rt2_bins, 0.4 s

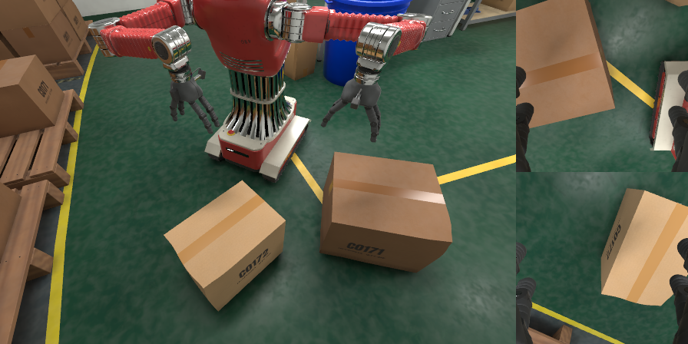R 555 65 614, 0 1 -100, 1 100 0, 126, tips 18 -74 147, 18 74 147, -18 74 147, -18 -74 147. L 390 527 624, 5 0 -100, -4 -100 0, 126, tips 18 74 147, 18 -74 147, -18 -74 147, -18 74 147. Camera 1006 562 1092, -55 -33 -77, -47 88 -4

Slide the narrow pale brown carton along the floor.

0 138 116 127 135 131 114 0 128 128 128 128 128 128 128 128 128 128 128 128 123 136 101 136 90 96 0 128 128 128 128 128 128 128 128 128 128 128 128
